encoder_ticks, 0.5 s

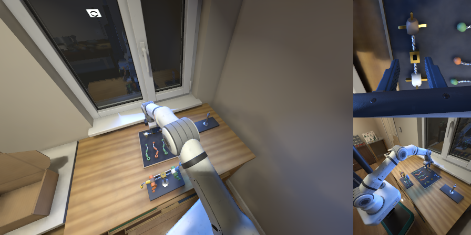R joints -82 62 57 0 54 -79, 163 727 865, 1 10 -99, -32 -94 -10, 40. Torso joints 516. Base. Head 52 47. Camera -27 213 1547, 42 53 -73, 78 -62 0
1116,2758,2701,2048,2667,1145,40,516,0,0,2048,2635,2584

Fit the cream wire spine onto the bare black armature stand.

1113,2780,2706,2048,2639,1153,40,516,0,0,2048,2634,2584
